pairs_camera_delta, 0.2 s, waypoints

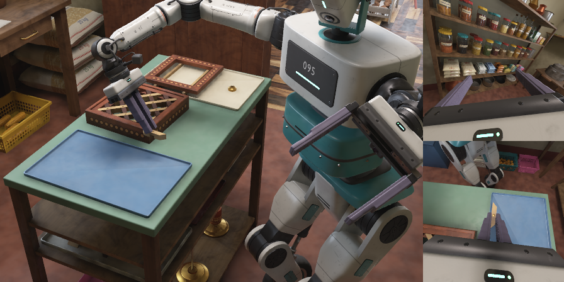R -182 -40 1575, 47 84 28, -47 50 -73, 13. L 179 64 843, -82 51 -25, -57 -76 32, 128. Base. Camera 967, 1 -82 -57

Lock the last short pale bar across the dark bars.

R: position x=-8 y=-28 z=+21 rotation rx=-0.4 ry=+12.1 rz=+7.5 grip=-13 | L: position x=+0 y=-1 z=+0 | base forward=+0 left=+0 turn_left=+0.0
